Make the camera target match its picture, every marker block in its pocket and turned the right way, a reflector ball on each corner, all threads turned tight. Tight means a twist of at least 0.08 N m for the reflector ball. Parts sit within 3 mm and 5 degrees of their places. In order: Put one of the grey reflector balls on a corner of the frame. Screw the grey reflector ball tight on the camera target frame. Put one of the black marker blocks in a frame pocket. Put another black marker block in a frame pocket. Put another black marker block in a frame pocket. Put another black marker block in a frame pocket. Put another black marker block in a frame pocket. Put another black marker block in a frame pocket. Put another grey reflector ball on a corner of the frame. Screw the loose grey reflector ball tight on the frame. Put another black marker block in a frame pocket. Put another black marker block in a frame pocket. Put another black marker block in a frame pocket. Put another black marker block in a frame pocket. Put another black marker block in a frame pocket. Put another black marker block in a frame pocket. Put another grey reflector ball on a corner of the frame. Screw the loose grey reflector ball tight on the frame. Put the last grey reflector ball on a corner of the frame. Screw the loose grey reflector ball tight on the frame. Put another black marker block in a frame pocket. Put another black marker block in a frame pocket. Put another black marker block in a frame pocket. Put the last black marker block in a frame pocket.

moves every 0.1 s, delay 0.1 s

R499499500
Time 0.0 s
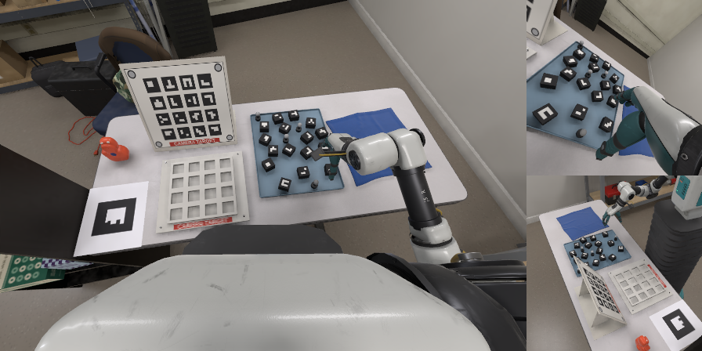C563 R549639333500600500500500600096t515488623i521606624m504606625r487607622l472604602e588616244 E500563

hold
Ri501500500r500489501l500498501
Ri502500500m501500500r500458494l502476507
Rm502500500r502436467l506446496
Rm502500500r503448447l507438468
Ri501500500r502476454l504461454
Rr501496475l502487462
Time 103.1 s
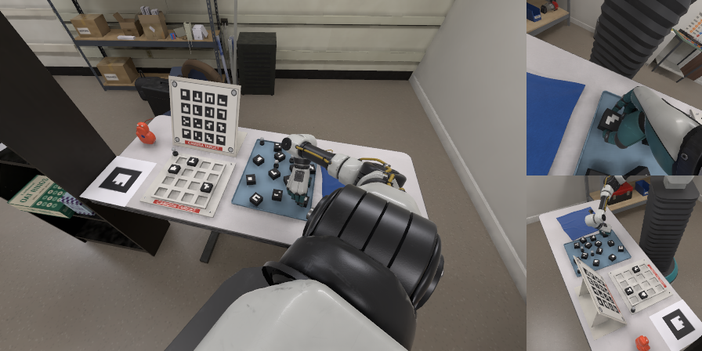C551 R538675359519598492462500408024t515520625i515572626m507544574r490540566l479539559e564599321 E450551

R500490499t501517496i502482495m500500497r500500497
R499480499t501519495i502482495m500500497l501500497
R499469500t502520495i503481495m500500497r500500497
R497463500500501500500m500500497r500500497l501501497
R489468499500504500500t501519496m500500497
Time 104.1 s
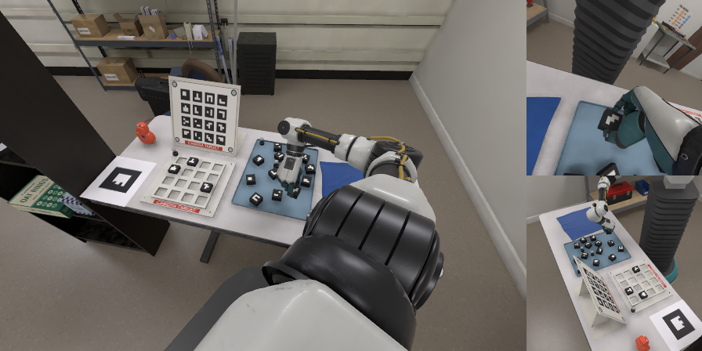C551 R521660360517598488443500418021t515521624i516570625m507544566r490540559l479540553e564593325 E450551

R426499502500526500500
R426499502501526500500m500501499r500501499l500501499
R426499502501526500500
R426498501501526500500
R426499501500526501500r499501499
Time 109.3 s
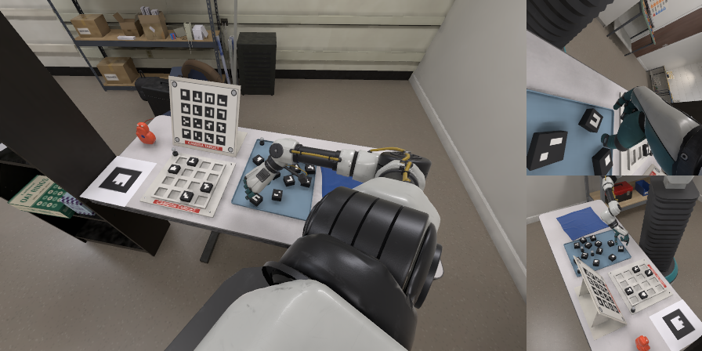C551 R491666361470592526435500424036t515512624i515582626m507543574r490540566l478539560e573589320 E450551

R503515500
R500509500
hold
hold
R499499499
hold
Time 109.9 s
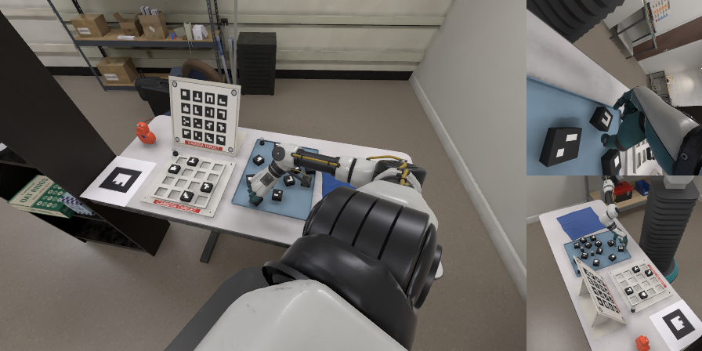C551 R492670361469591526436500423036t515512624i515582626m507543574r490540566l478539560e572593318 E450551

R499502499t499505500i500495500
R498509498
R497514497500501500500t500505500i501495500
R498511497t500504500i500494500
R499506499t500504500i500495500
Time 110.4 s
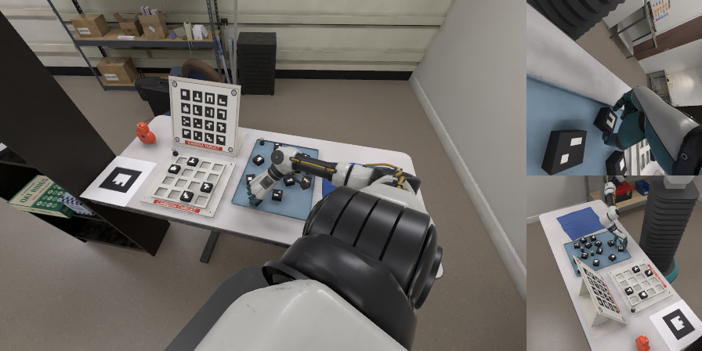C551 R491674361469591526436500423029t515516624i515577626m507543574r490540566l478539560e571598316 E450551

Ri500495500
Rt500504500i500494500
Rt500504500i500497500
Rt500503499i500496499
Rt501510498i501490497m500500498r500500498l501500498
R499495499t501516496i502483495m500500497r500500497
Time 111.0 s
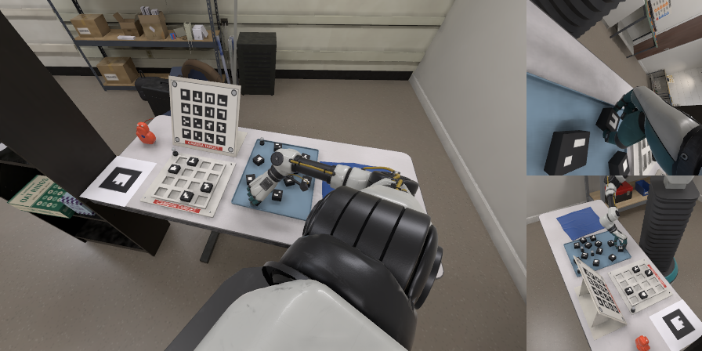C551 R492675361469591526436500424023t515520624i515571626m507543574r490540566l478539560e570599315 E450551

R499486499t502519496i503482495m500500497l501500497
R499475500m500500497r500500497
R499465501m500500497r500500497l501500497
R495463503500503500500m500500497
R486472508500507500500m500500497r500500497l500500498
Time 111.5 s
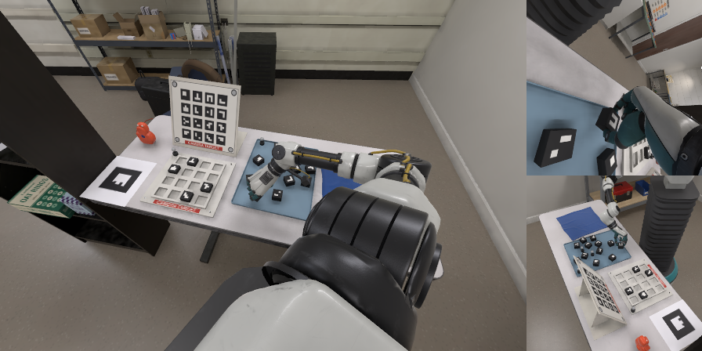C551 R491664361469591527435500424021t515521624i516570625m507544569r490540561l479539555e574585322 E450551

R474484516499513500500m500500497l500500498
R460493526500520500500
R450497535500525500500m500500497r500501498l500501498
R443499540501529500500
R440499542501531500500
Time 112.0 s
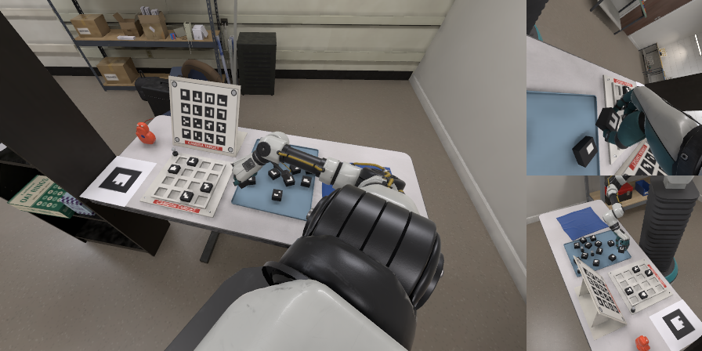C551 R475660374478592534416500446021t515521624i516570625m507544565r490540558l479540553e564601318 E450551

R438499542501532500500m500501498r500501498l500501499
R437498543501532500500
R437498544501532499500
R440499542501531499500r499502499l500501499
R448502535501527499500
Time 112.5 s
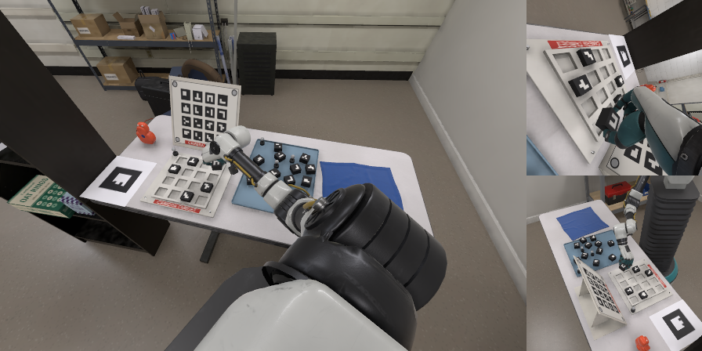C551 R444660398501592539400500503022t515521624i516570625m507545563r490542556l478541551e511618315 E450551

R461507526502521500500
R476515516502513500500
R488521507502507500500
R496522502
R500516499
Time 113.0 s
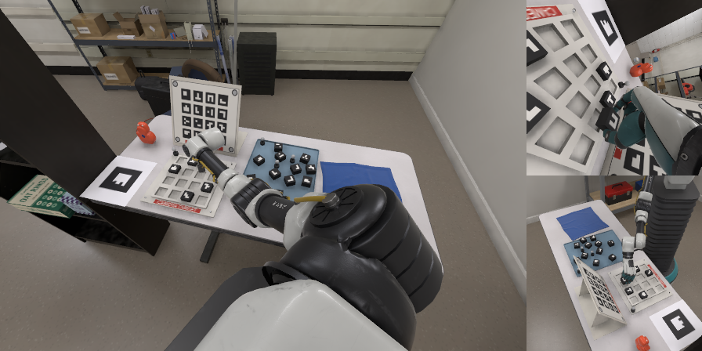C551 R432667406509592539403500524022t515521624i516570625m507545563r490543556l478542551e493611316 E450551

R501507499
R501501498
hold
hold
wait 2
R500500499
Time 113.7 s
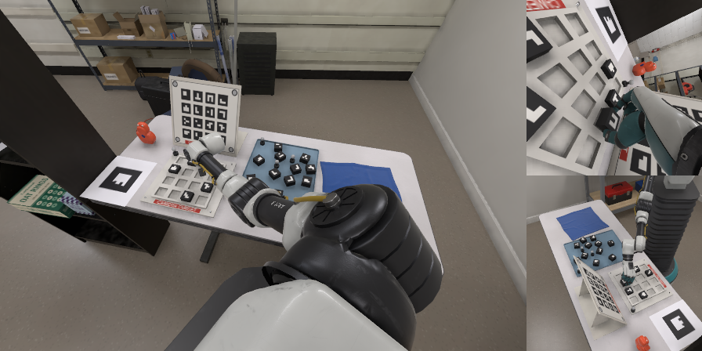C551 R432670406510591539403500524022t515521624i516570625m507545563r490543556l478542551e491610316 E450551

R500501499500501500500
R499502499
R500503499500501500500
R500504499
R500504499
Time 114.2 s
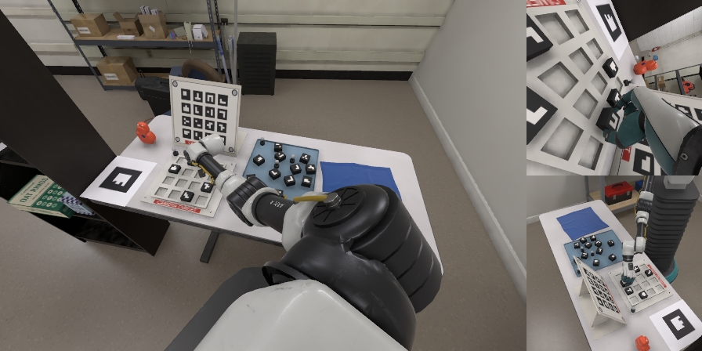C551 R432673406510592539403500525022t515521624i516570625m507545563r490543556l478542551e490609317 E450551

R500502499
R501500498
hold
Rt503519496
hold
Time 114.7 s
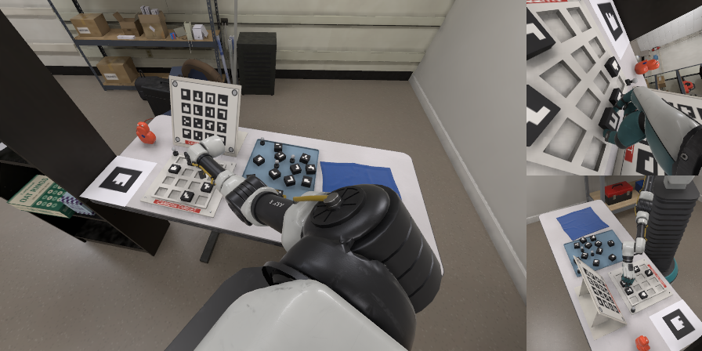C551 R432674406510592539403500525022t515521624i516570625m507545563r490543556l478542551e490609317 E450551

R500498499t502513497i501488497
R500499499t500504499i500496499
Rt499499500i500501500
Rt499496500i500503500
R500496498t500495500i501505500m500500501
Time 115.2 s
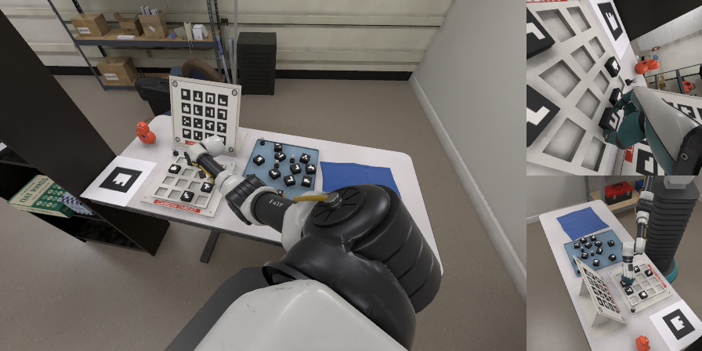C551 R432674406510591539403500525025t515519624i516572625m507545563r490543556l478542551e490609317 E450551

R500489498t500491500i500511500m500499505r500499502l500499501
R502480499500501500500t500494500i500512500m500500506r500498506l501498505
R510473501499502500500i499506500m500500506r500499505l500498504
R520472503498504501500m499500506r501497505l501498506
R536480506495508502500m499499505r501498504
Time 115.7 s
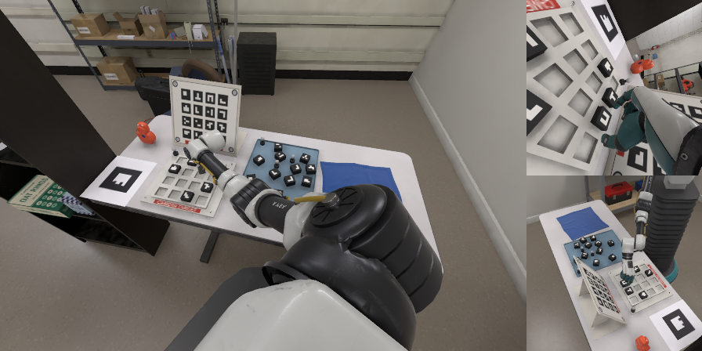C551 R436665407511592538404500528037t515511624i515583625m507544570r490541561l478540555e495612316 E450551

R551489508493511502500i500499500l501500504
R563495511492514503500m500500502r500500502
R570497512491515504500t500501500
R574497513491516505500r499501501
R574497513491516505500
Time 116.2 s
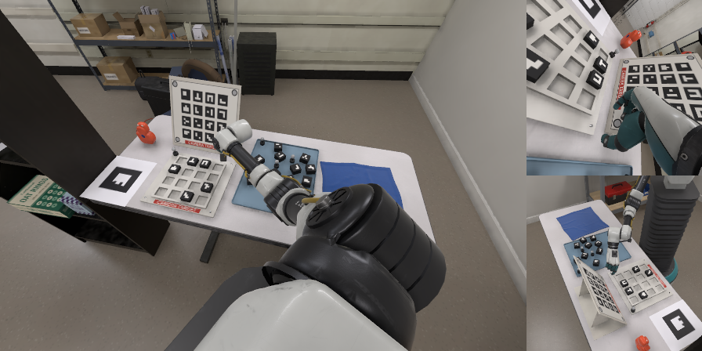C551 R463663411512596524412500547037t515511624i515582625m506544574r491539565l479540559e514615319 E450551

R573498512492516505500r500501501
R574498512492516506500
R574498512492516506500
R571497512493516506500
R563499511494514506500
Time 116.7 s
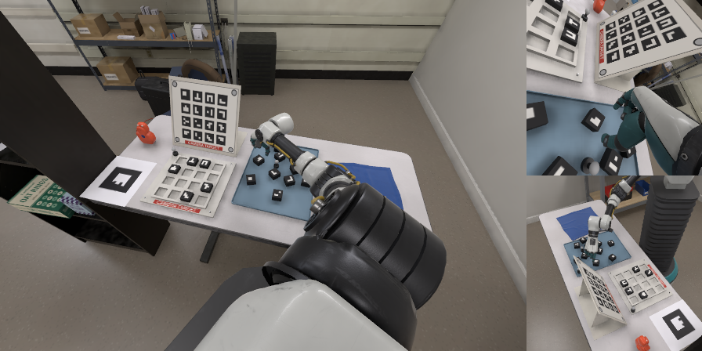C551 R499663418506600507428500570036t515512624i515582625m506544574r490540566l479540559e543607324 E450551

R552501508495511505500
R536508505497508504500
R520513502498505502500
R508515500
R501511499
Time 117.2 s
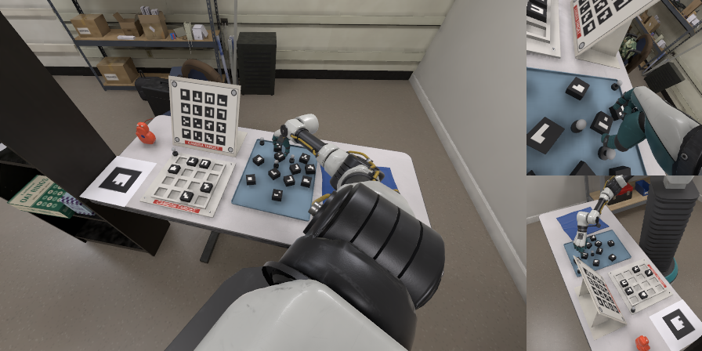C551 R519668421500600500440500580036t515512624i515582625m506544574r490540566l479540559e553600327 E450551

R499506498
hold
R500498499
hold
Rt500501500i500499500
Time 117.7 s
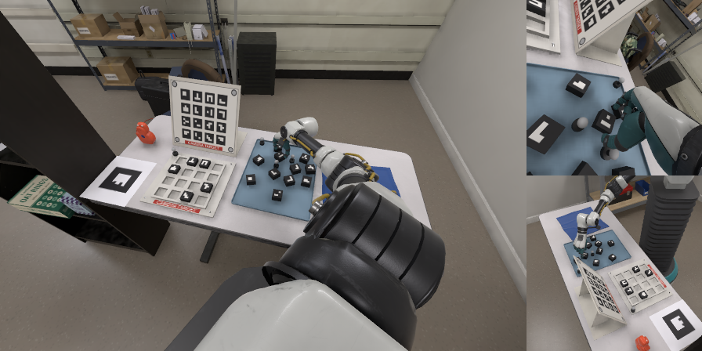C551 R519670421500600500440500580036t515512624i515582625m506544574r490540566l479540559e551601327 E450551

R499504498t500505500i500495500
R498511498
R497514498t500505500i500495500
R497509499t500504500i500495500
R499503499t500503500
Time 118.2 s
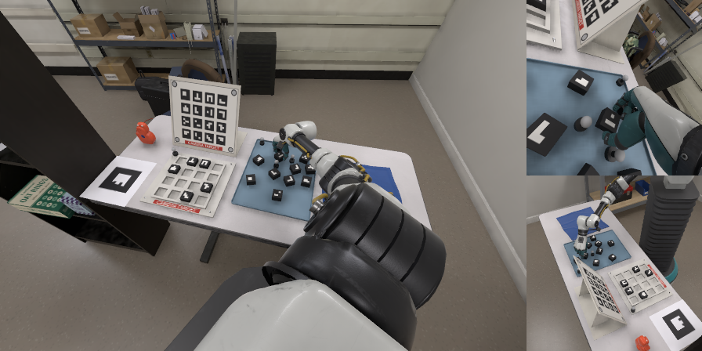C551 R518675421500600499440500580028t515517624i515576625m506544574r490540566l479540559e547603327 E450551

Rt500503500i500496500
Rt500503500i500496500
Rt500504500i500496500
Rt500500501i500501500
Rt500506499i500494499m500500499
R500492498t501513497i501487497m500500497r500500497l500500497
R500483498t501519496i502482496
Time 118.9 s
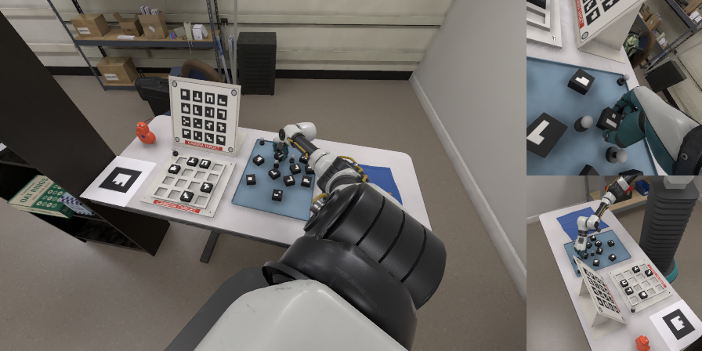C551 R518675421500600500440500580022t515521624i515572625m506544573r490540565l479540559e548603327 E450551

R500471499t501517496m500500497l501500497
R499463498t501518496i502481496m500500497r500500497l501501498
R491465495500498500500m500500497l501501498
R480474492500496500500m500500497r500500497l500500498
R463485487500492500500m500500497r500500497l500500498
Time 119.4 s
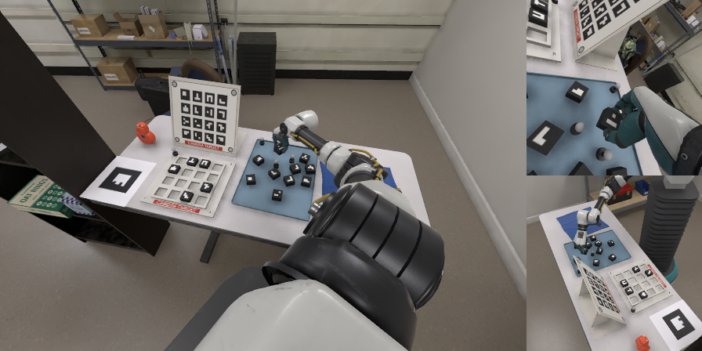C551 R515661420500600500438500578021t515522624i515571625m506544568r491540561l479540555e556598327 E450551

R448493482500489500500
R434497478500486501500i503482495m500500497r500501497l500501498
R429498477500484500500
R425498475500483500500
R425498475500484500500m500501498r499501499l500501498
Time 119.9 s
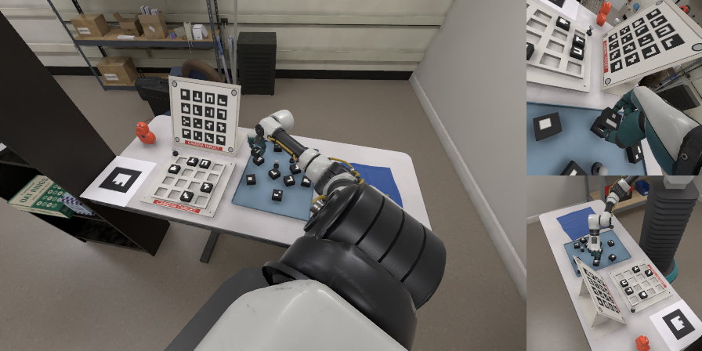C551 R488660411500600500423500564021t515522624i515571625m506544565r491541557l479541552e545606325 E450551

R425498475500484500500
R425498475500484500500
R426498475500484500500r500502499
R427498475500484500500
R434500477500485500500
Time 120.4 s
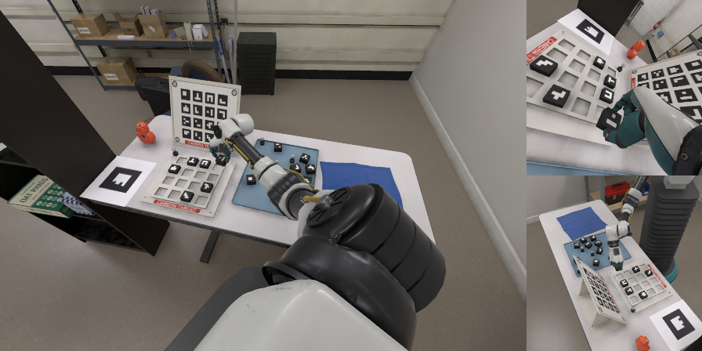C551 R450660399500600500408500540021t515522624i516571625m506545563r490543556l478542551e516613322 E450551

R444503480500488501500
R460510485500491501500
R477518490501495500500
R491521495501498500500
R497519497
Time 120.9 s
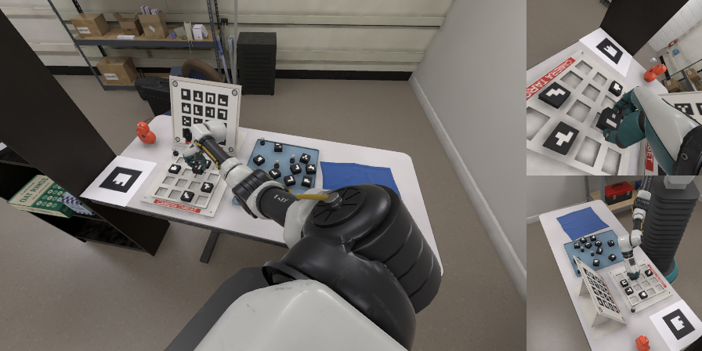C551 R429667392500600500403500524021t515522624i516571625m506545563r490543556l478542551e493607321 E450551

R499510499
R500503499
hold
hold
hold
R501500499
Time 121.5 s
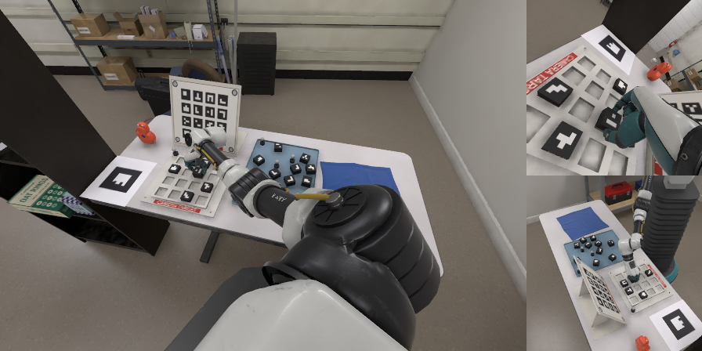C551 R429670392500600500403500524021t515522624i516571625m506545563r490543556l478542551e492606321 E450551

R501502499500501500500
R501503499
R500504499
R500504498
R500504498
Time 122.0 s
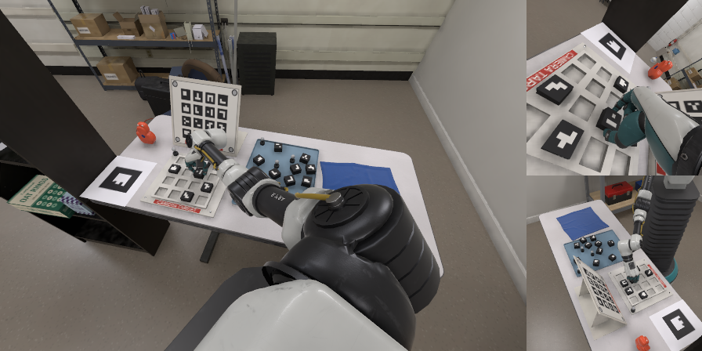C551 R429673392500600500403500525021t515522624i516571625m506545563r490543556l478542551e491606321 E450551

hold
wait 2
R500499498t501512498i501488498
Rt500503500i500497500
Rt500499500i500502500
R501497499t500497500i500504500
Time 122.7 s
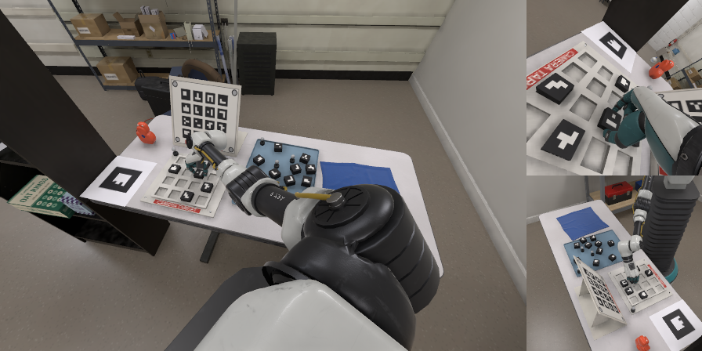C551 R429674392500600500403500525023t515520625i515571626m506545563r490543556l478542551e490605321 E450551

R501491499t500494500i500507500m500500501r500499501l500500501
R502484499t500490500i500510500m500499505r500498504l500498504
R509476500500501500500t500493500i500507500m500498507r500499503l501497504
R517471502500502500500t500497500m500498508r500498506l500499504
R522473503500503500500m500500506r500499504l500500502
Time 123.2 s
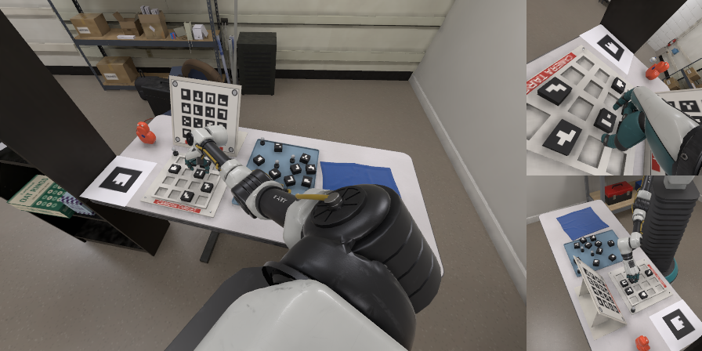C551 R432666393500600500403500526036t515511625i515582626m506543570r490541560l479540554e496609320 E450551

R521479503500503500500m500501504r500500504l500500502
R514488502r500500503l500500502
hold
Rm500500501r500500502l500500502
Rr500500502
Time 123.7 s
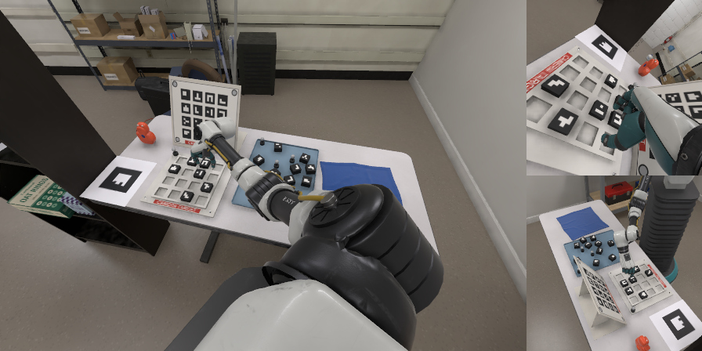C551 R437661394500600500404500529036t515512625i515582626m506544574r490541565l478540557e501611321 E450551

hold
Rt500499500i500501500m500500501
Rt500494501i502507501m499501512
Rt500486501i504514501m499513534
Rt500480499i506521499m499543547l501500501
Rt500482498i506514499m501558538
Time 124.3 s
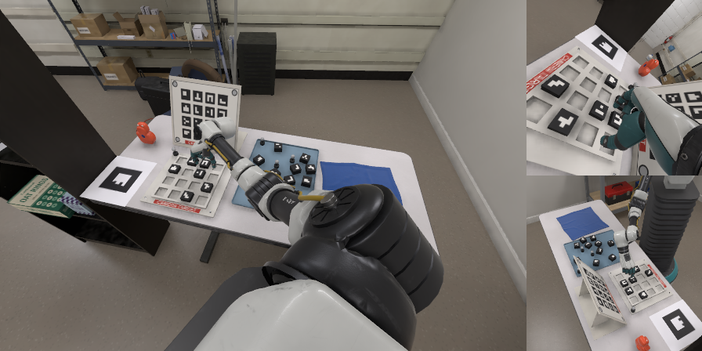C551 R437661394500600500404500529053t515502626i518592627m505548598r490541566l478540558e502611321 E450551

Ri505510498m501544518
Rm501524502l500499501
Rm501511499
hold
Rm500504500
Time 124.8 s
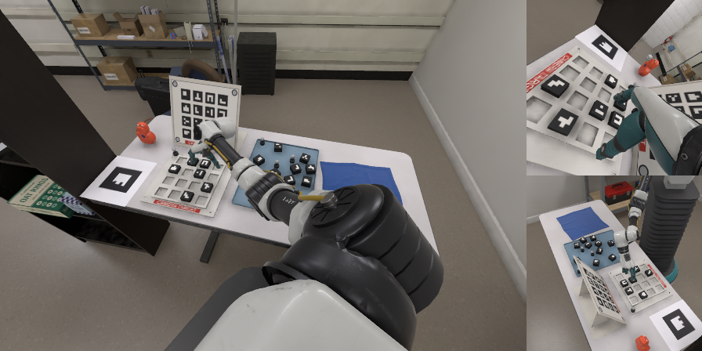C551 R437661394500600500404500529096t515488623i524605625m506603625r490541566l479539560e502611321 E450551

hold
hold
R506498500500501500500t500511502i500494501m500494500
R514498502500502500500t500518502i500488501m500488500
R527499505500504500500i500489500m500488500
R540499507500505500500t500512500m500488500
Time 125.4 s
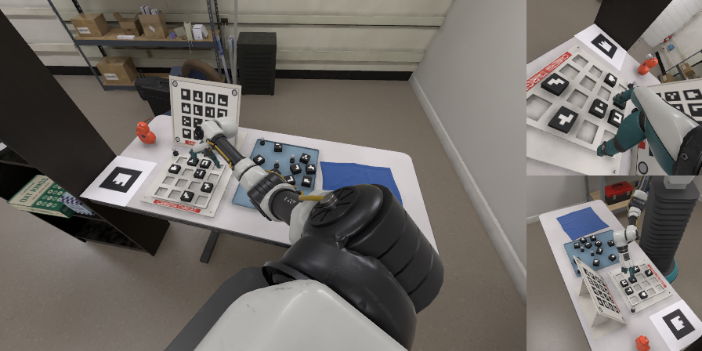C551 R440661395500600500405500530088t515497624i524598627m506601625r490541566l479539560e504611321 E450551

R554499511500507500500t500511500i500493499m500488500
R563499513500509500500t500513500i500489500m500488500
R567500514500509500500t500513500i500488500m500488500
R568500513500509500500t500510500i500489500m500488500
R568499514500509500500t500503500i500488500m500488500
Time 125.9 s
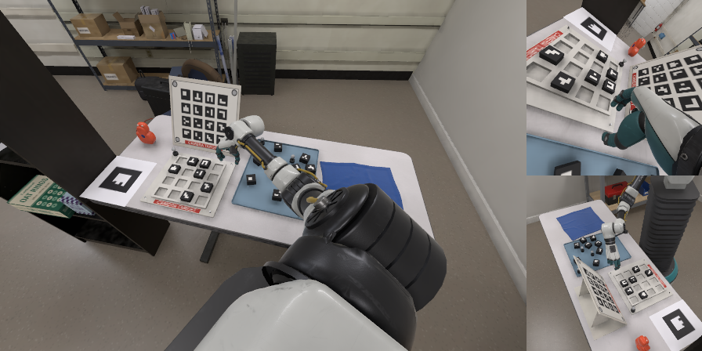C551 R466662401500600500409500542051t515517625i524582626m506582625r490541566l479539560e528612323 E450551

R567499514500509500500t500502500i500495500m500495500
R568500514500510500500t500502500i500495500m500496500
R568500514500510500500t501507499i500497500m500496499r500500499l500500499
R568499514500509500500t500502500i500497500m500498500
R567499514500509500500
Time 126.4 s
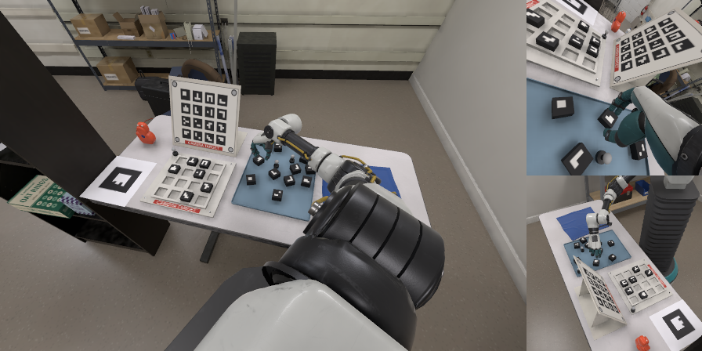C551 R503662409500600500418500557031t515525624i524571626m506570625r490541566l478539560e559597325 E450551

R562499513500509500500
R555499511500508499500t500499500
R542499508500506499500
R529500505500504500500
R516502502
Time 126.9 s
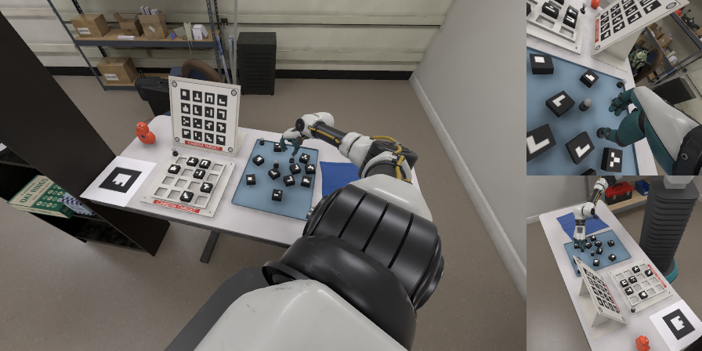C551 R529663415500600500426500567032t515524625i524570626m506570625r490541566l478539559e567587327 E450551

R506505500
R500506498
R498506498
hold
hold
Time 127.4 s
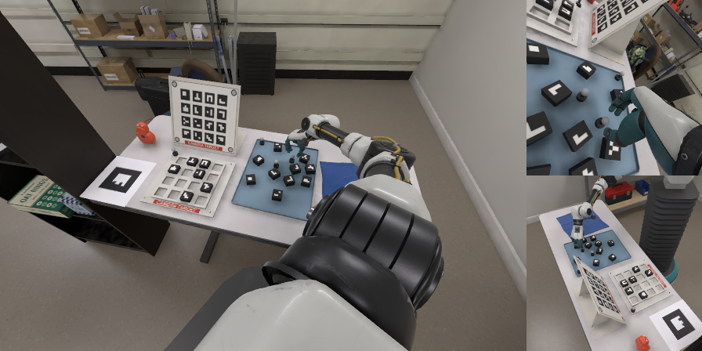C551 R533666416499600500427500568032t515524625i524570626m506570625r490541566l478539559e566588327 E450551

hold
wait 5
R498501498
R497504498
R498506498
R499508499
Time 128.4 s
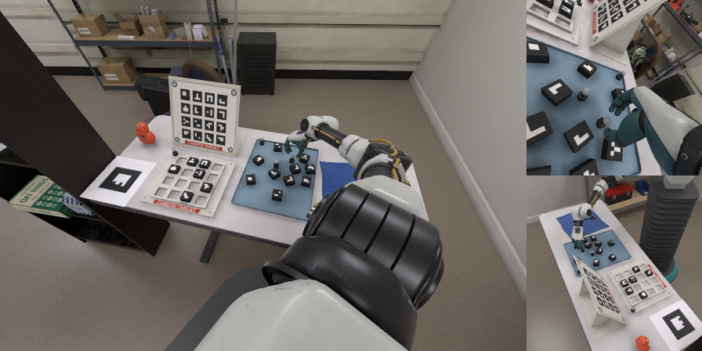C551 R532668416499600500427500568032t515524625i524570626m506570625r490541566l478539559e564591327 E450551

R500515499
R499521498
R499519498
R499512498
R499504498
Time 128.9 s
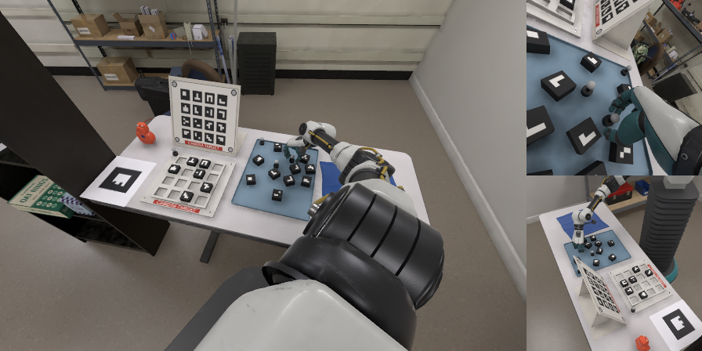C551 R532676416499600500427500568032t515524625i524570626m506570625r490541566l478539559e558596327 E450551

hold
hold
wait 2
Rt500506500i500494500m500495500
R499498498
Ri500494500m500494500
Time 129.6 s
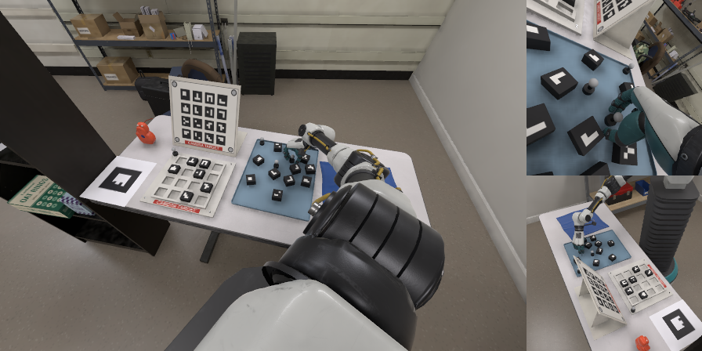C551 R532678416499600500427500568027t515526625i524567626m506568626r490541566l478539559e556597327 E450551

Rt500505500i500494500m500494500
Rt500505500i500494500m500495500
Rt500501500i500498500m500499500
Rt500505498i499498498m500498498
Rt501510497i499496498m500496498r500500497l501501498
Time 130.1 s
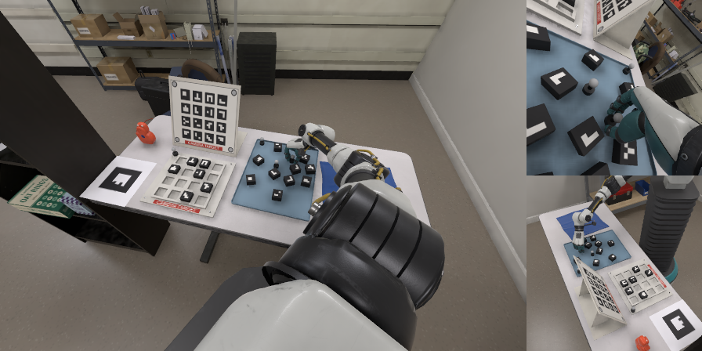C551 R532678416499600500427500568019t515529625i524562626m506563626r490541566l478539559e556597327 E450551

Rt501513496i499494498m500495497
R500496498m500495498l501501497
R500489498m500494498r500500497
R500479499l500500498
R499467498r500500497l500500498
